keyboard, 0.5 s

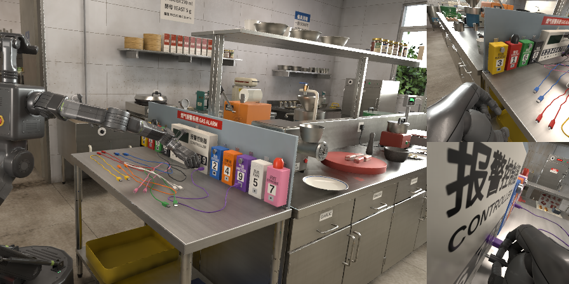R -59 490 1594, 41 90 13, 68 -20 -70, 1, tips 18 34 106, 19 55 107, 7 45 62, -10 43 56, -22 42 51. L -723 392 2062, 27 74 -61, -91 0 -41, 13, tips 15 -27 124, 15 -66 125, 6 -44 74, -10 -41 66, -21 -39 59. Base. Camera 526, 1 21 98, 100 -6 0

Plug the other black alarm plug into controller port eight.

R> a32 r13 s27 k1 e4 j2 x1 thumb 0 -3 3 index -1 3 3
